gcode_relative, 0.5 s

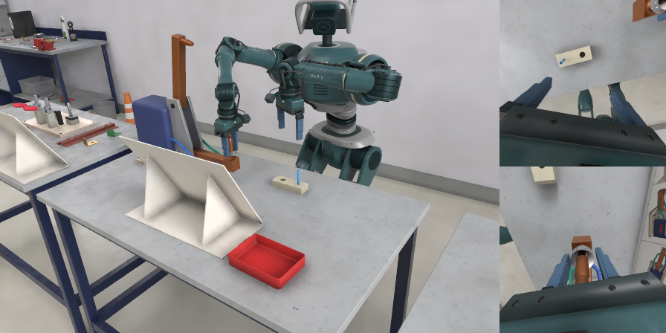R 523 8 128, 0 0 -100, 92 39 0, 46. L 374 155 198, -1 -1 -100, -23 -97 1, 110. Base. Camera 1266 1132 710, -53 -73 -44, -79 61 -6

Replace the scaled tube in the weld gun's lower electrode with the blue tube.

T1 G91 G1 X0.1 Y0.0 Z-0.3 A0.0 B0.0 C-35.8 S46.3
